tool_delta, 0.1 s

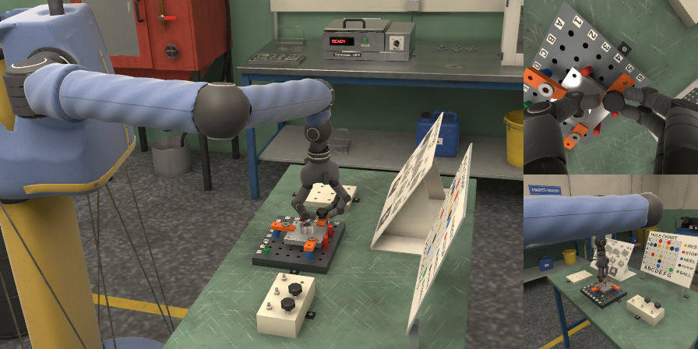R 116 873 1595, 1 100 0, 95 -1 30, 30, tips 0 -26 158, 15 27 160, -15 26 159. Base. Camera 945, -3 42 91, 100 6 0

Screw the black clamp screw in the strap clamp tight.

R500501498500500452499t500500500i500499500m500500500 B500500500
